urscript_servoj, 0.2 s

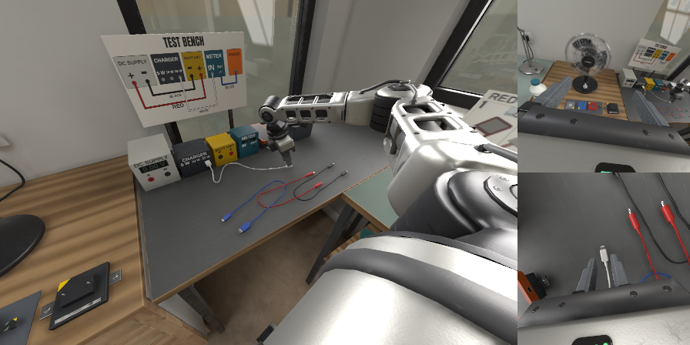R joints 90 64 -103 87 77 -92 136, 440 -456 35, -13 -32 -94, -93 38 0, 25. L joints 121 121 -42 129 -53 82 10, 209 368 437, 92 -26 -29, -27 -96 2, 110. Torso joints 421. Base. Head -39 41. Camera 106 -53 422, 59 -47 -66, -63 -78 0
servoj([1.5752, 1.1112, -1.7891, 1.5107, 1.3387, -1.6096, 2.3751]) # right
rq_move(197) # right
servoj([2.1080, 2.1203, -0.7261, 2.2563, -0.9190, 1.4254, 0.1819]) # left
rq_move(0) # left
set_torso([0.421])
set_base([0.000, 0.000, 0.0000])
set_head([-0.6752, 0.7190])

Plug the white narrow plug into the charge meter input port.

servoj([1.5698, 1.1152, -1.8331, 1.5036, 1.3374, -1.5591, 2.3751]) # right
servoj([2.1093, 2.1220, -0.7279, 2.2571, -0.9187, 1.4249, 0.1808]) # left
set_head([-0.6727, 0.7181])
